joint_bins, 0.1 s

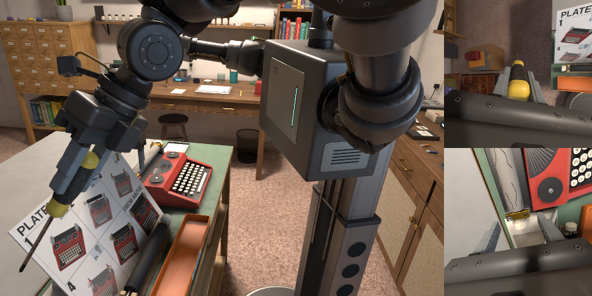R joints 100 29 -119 92 -65 8 83, 556 -256 956, 0 0 -100, -94 35 0, 70. L joints 141 38 -125 119 -70 -2 126, 564 320 1246, 56 15 -82, -48 -74 -47, 29. Torso joints 805. Base. Camera 437 704 1472, -19 -88 -44, -98 20 2

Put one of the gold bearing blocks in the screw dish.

124 127 128 126 130 125 127 161 128 128 128 128 128 128 128 0 128 128 128 128
